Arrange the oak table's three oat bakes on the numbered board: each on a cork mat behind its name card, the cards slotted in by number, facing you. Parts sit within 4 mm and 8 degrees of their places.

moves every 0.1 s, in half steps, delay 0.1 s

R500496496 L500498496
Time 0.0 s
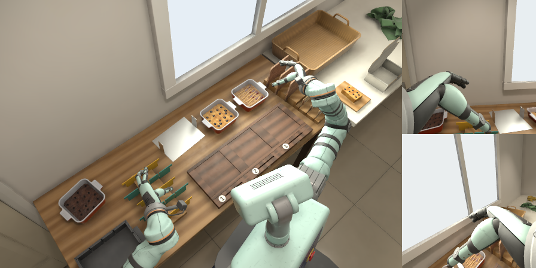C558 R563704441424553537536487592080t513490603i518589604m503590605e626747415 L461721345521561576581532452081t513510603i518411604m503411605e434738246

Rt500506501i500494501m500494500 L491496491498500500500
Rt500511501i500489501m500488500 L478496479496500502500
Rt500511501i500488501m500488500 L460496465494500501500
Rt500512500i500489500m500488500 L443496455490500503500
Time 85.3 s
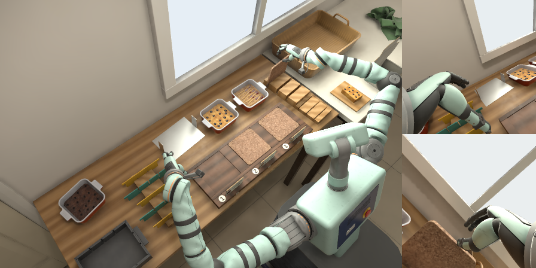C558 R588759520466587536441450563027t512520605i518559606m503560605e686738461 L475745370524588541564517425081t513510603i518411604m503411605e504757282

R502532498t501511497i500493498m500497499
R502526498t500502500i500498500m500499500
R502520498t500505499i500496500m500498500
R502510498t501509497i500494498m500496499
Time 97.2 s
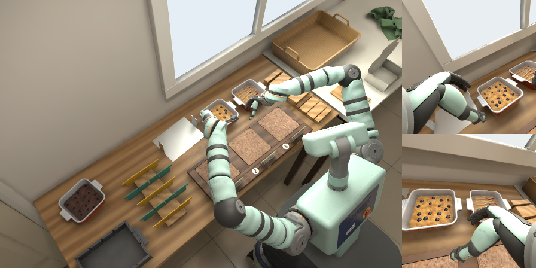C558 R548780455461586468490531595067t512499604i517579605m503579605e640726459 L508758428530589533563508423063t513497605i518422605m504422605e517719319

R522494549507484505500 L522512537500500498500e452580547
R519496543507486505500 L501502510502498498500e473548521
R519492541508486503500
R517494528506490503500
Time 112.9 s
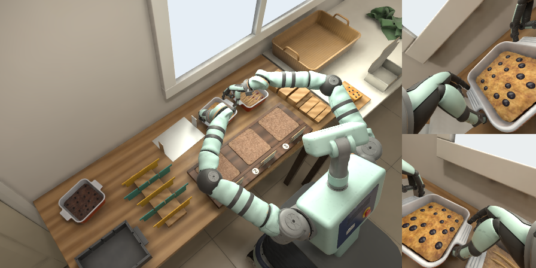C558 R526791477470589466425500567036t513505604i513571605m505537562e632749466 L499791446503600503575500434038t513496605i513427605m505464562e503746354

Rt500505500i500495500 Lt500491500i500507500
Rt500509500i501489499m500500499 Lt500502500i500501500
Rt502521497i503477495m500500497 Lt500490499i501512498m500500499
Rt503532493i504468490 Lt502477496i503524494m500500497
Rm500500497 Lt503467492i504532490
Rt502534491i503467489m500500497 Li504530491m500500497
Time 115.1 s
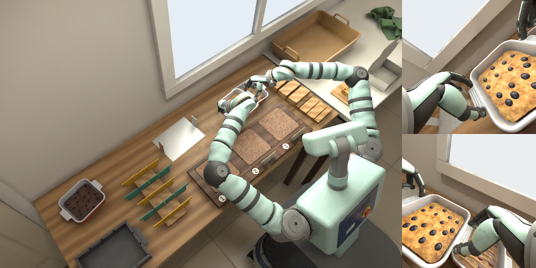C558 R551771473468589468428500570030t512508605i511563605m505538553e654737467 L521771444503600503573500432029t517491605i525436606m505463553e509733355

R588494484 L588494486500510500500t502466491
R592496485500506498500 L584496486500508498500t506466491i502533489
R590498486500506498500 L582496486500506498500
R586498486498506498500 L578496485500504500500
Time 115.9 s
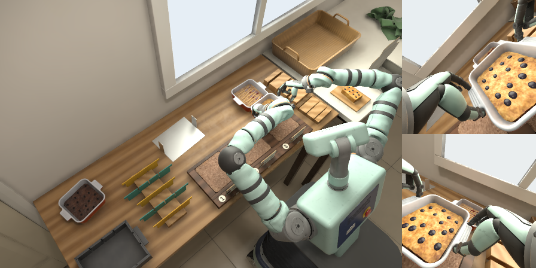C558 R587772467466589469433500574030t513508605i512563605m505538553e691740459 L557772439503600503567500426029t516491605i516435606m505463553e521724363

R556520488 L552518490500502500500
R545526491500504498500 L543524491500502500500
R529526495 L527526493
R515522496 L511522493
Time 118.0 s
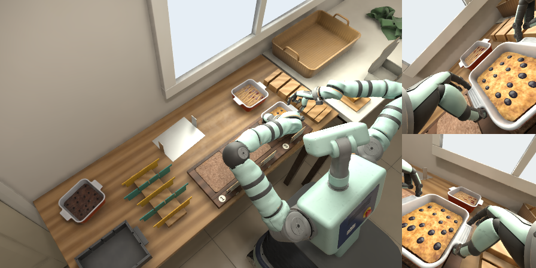C558 R599784465465590474436497577034t513506605i512566605m505538553e704745451 L568785437504600507564503423033t517493605i517433606m505463553e524727369

Rt500495500i500508500m500499505 Lt498506500i498492500m500501505
Rt500498500m500500505 Lt497503500i497494500m500501506
R498492496t500501500m500500505 L500494496t497500500i496497499m500501506
Rm500500505 L500492496m500500505
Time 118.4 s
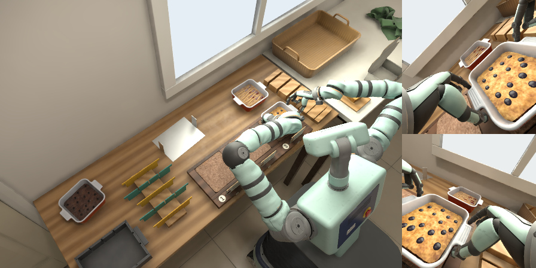C558 R599784465465590474436497577041t513501605i512573606m505537556e704745451 L567785437504600507564503423041t515499605i516426606m505464557e524727369

R498494496 Lt499498500
Rm500499503
hold
hold
R500476496 L500476496
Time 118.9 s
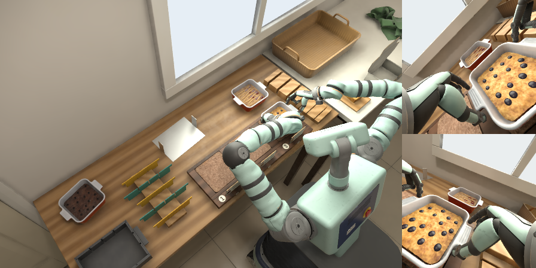C558 R599784464465590474436497577039t513503605i512575605m505537562e704745452 L568784437504600507564503423039t513496605i513425605m505464562e524726369

R498458502 L496458500
R482456520 L480456520505500495500
R463466542t499497500i500504500 L463466544507502489500t500503500i500497500
R449482560498502500500 L449482560510502485500i500496500
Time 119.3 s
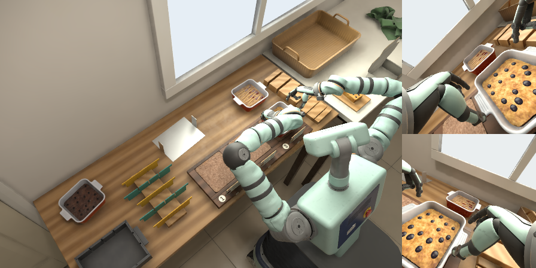C558 R598777466465590474436497577039t513503605i512575605m505537562e702744453 L566777439505600508564503423039t513496605i513425605m505464562e523725367

R443492570498502500500t500497500e435484535 L441492570512500483500
R443496572 L439498573514500484500
R443498572500502500500 L439500573516502484500
R441504572 L439504573516502482500
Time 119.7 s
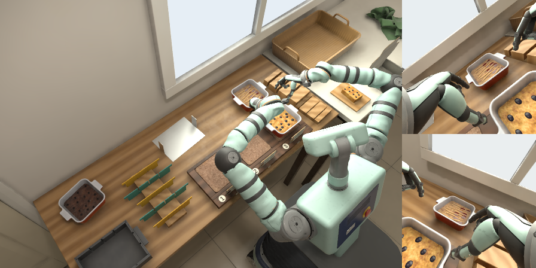C558 R585775482465590472436499577044t513500605i512578605m505537562e689741460 L554776455518597515564500423044t513499605i513422605m505464562e517735368

R441508572500502502500 L439510573514500482500
R446512566 L444514568514500484500
R455518559 L453518559514500488500
R469520539502502500500 L469520537509500491500
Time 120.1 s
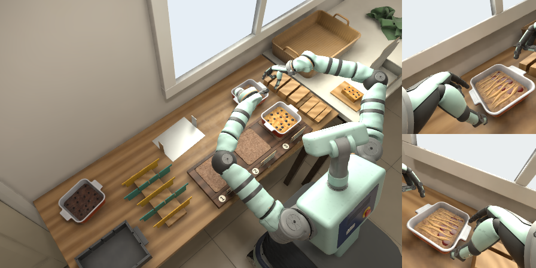C558 R573778498465589471437500577045t513500605i512578605m505537562e673742467 L541778472531592524563499422044t513499605i513422605m505464562e516747373

R484518518 L484518518507500495500
R495508505 L495510505
L500500498
hold
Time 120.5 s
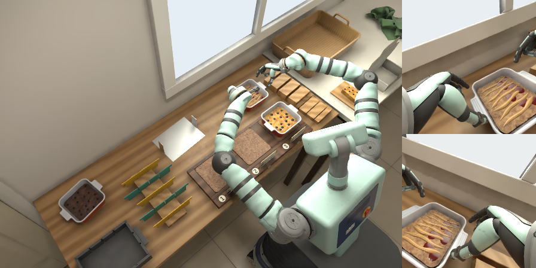C558 R568782504465589472437500578045t513500605i512578605m505537562e667744469 L536782478535589528563500422044t513499605i513422605m505464562e516752375

R500498496500500500500
R498500498 L500500496
R498508498 L500508496
R500518496 L500518496
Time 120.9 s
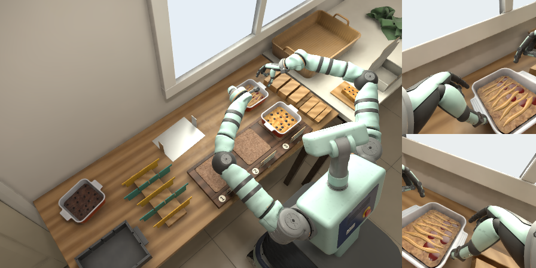C558 R568782504465589472437500578045t513500605i512578605m505537562e667744469 L536782478535589528563500422044t513499605i513422605m505464562e516753375

R500526496 L500524496
R500526496t499502500i500498500 L502526496502502498500t500498500i500504500e500512504
R500520496t499507500i500492500 L502522496t500493500i500509500e500512502
R500514496t500511500i500489500 L500514496500500500500t500489500i500513500
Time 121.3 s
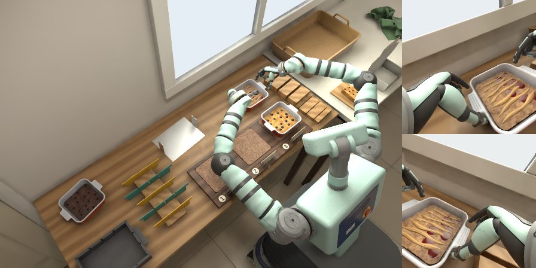C558 R568788504465589472437500578044t513500605i512578605m505537562e667746469 L536788478536589528562500422044t513499605i513422605m505464562e515755375

Rt500510500i500489500 Lt500489500i500513500
R500500496t500509500i500489500 Lt500491500i500505500
Rt501500500i500498500 Lt500498500i501505500
Rt501512499i502487498m500500498 Lt501485498i502517497m500500498
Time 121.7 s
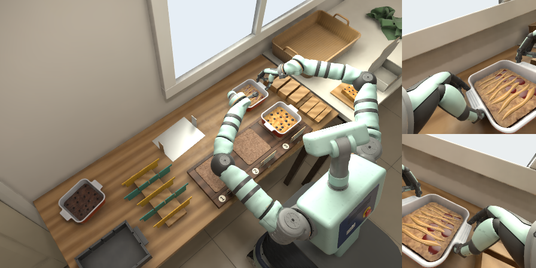C558 R568790504465589472437500578031t512508605i512567606m505537562e667747469 L537790478536589528562500422031t513491605i512433605m505464562e515756375

R500494496t502525496i503476494m500500497 L498494498t502473494i503529492m500500497
R500478496t502531493i504471491 L500480496t502469492i503531490
R500460496m500500497 L501460494t502466491i504533489m500500497
R501444488t502534490i503467489m500500497 L499444488t503466491m500500497
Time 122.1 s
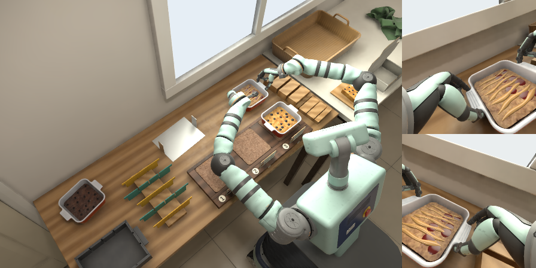C558 R568790504465589471437500578029t513509605i513566605m505537560e667746469 L536790479536589528562500422029t513491605i512435605m505464560e515755375

R500438480 L501438478
R498438466m500500497 L500440466m500500497
R494444449 L501446456
R491454437t500535490m500500498 L503454444500500498500
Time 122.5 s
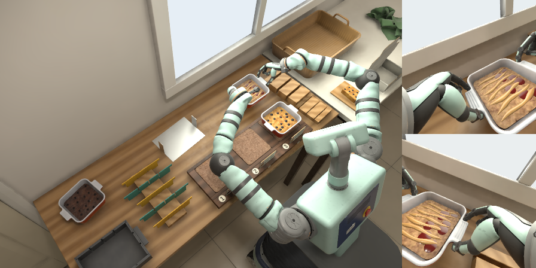C558 R568778502465589472439500579029t517509605i528563605m505537556e668742468 L535778474535589529563500422029t511491605i515436605m505463556e514749371

R491460424 L502462434t506465491i502531489m500499498
R490466414500492502500t502535491i489468488m500501498e501480492 L501468424
R491472408e499480492 L502474418
R491480406e497484494 L500480411498502500500
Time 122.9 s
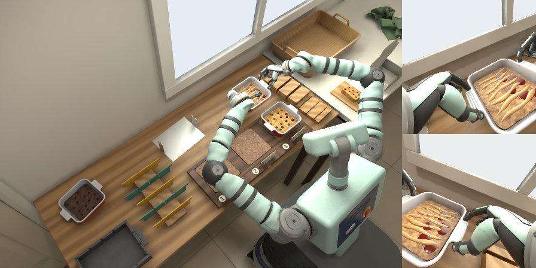C558 R567770487464589472439500579029t515509605i525564606m505537554e671737465 L535770460535589530564501423029t512491605i515436605m505463554e507744360

R493486407t509535491i500469489 L499486407498500500500
R493486407498496500500t512535490 L497488405
R493486407 L497488403t505465490m500500499
R495490409 L497492407
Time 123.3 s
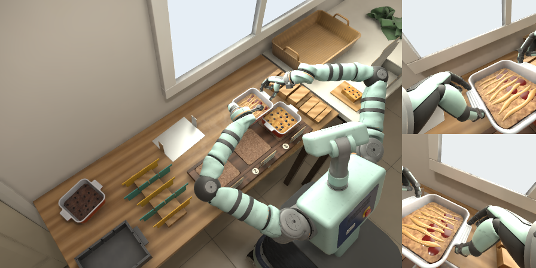C558 R565767467465589471436500577029t511509604i513564605m505538553e671733464 L534767441535589530564501424029t513491605i516436605m505462553e500741343

R494494413500500500500 L498496411498500500500
R493502419 L500502417
R495508425 L499508423
R496518431498500500500 L498518431
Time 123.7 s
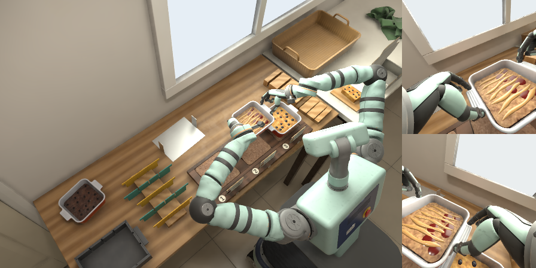C558 R564767449465589471435500576029t513509605i513564605m505538553e667730463 L533767422534589530565501424029t514490605i517435606m505462553e497740325

R497526441e468492498 L499528439500500500500
R497534455e470496500 L501536454
R500540468 L504540468
R500536482 L504534482t505467491i500533489
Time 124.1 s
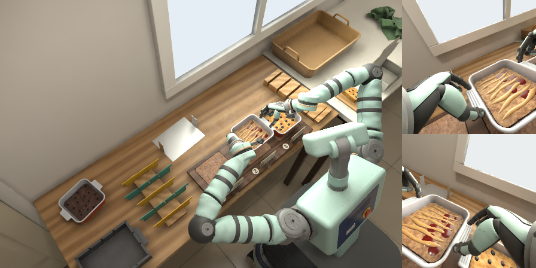C558 R563773436466589470435500576029t513509605i513564605m505538553e661728462 L532774409534589530565501424029t514490605i517435606m505462552e497743312

R501526492 L503526492
R500514496 L504512496
R500502498500500500500t508535490i504471490 Li495534487
hold
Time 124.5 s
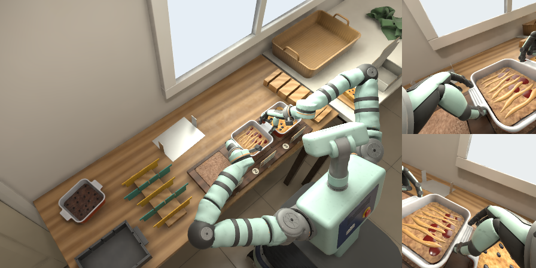C558 R563780434466589470435500576029t513508604i512564605m505538553e659730463 L531780407534589530566500425029t519490605i524435606m505462552e497745309

hold
R498502498498502498500 L500508496500500496500t506466491i504532489
R498510498498502496500 L499516494499498494500
R498512498t505535491 L500514496
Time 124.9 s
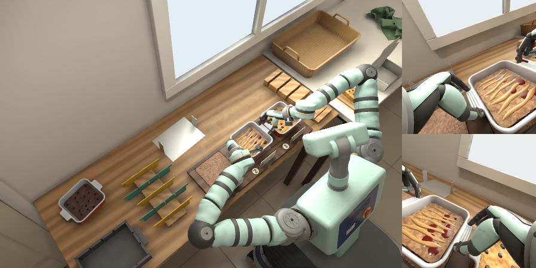C558 R562781433467589470434501575029t515509604i511564605m505538553e658730464 L532782407536589530565500424029t514490605i511435605m505462552e497745309

R500510498500502498500 L500510496
R504506498 L502508496500496500500
R502506498t505527495i504477494 L502508498t504474495i503525494
Rt502509499i501492499 L502506500498500498500t501491499i500509499
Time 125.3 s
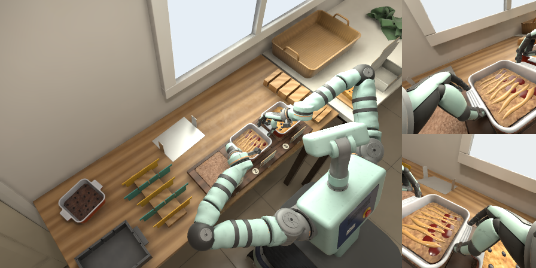C558 R562784433468590470434502575029t514509604i511564605m505538553e656731464 L532785406536588530565499424029t515490605i513435605m505462552e497746308

R500498500t500499500i500501500 Lt499500500i499499500
Ri499501500 L500502500498498500500t499501500i499499500
Rt501499500i500502500 Lt499501500i499498500
R502496498500500500500t501499500i500502500 Lt500501500i500498500
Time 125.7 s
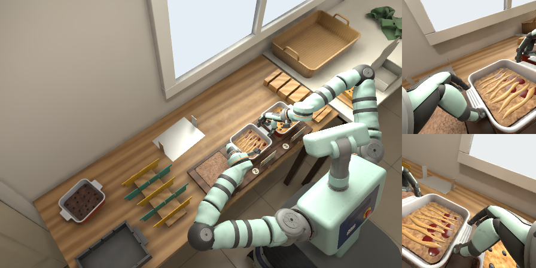C558 R562784433468590470435502576033t513506604i511566605m505538553e656731464 L532785406537588530565498424032t515493605i512433605m505462552e496747309

R502496498t501496500i500506500m500500501 Lt499505500i500495500m500500502
Rt500494500i501508500m500499505 Lt499507500i501492500m500501505
Rt499496500m500500505 Lt499504500i501494500m500502506
Rt499500500m500500505 L504496500t499501500m500501506
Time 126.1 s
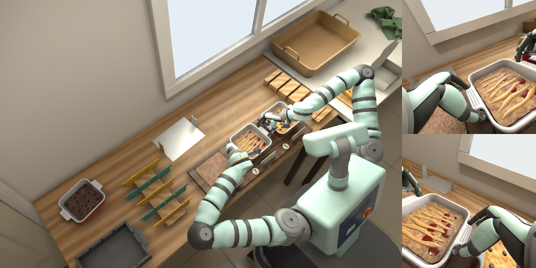C558 R562784433468590470435502576038t514503604i511571605m505537554e656731464 L532786406537588529566498425038t514497605i512428605m505463554e496747309

R504498500m500500505 Lt499498500m500500505
hold
Rt500501500 Lm500499502
Rt500501500
